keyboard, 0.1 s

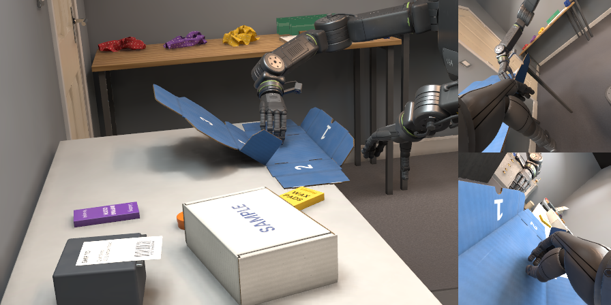R 90 452 1562, -7 97 -25, 10 -24 -97, 6, tips 12 30 104, 17 49 105, 3 49 105, -10 50 102, -23 51 92. L 309 457 1342, -11 97 22, 43 24 -87, 81, tips 13 11 103, 18 -89 104, 3 -90 105, -11 -90 102, -23 -86 87. Base. Camera 1270, -2 29 96, 100 7 0

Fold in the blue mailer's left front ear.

R> z17
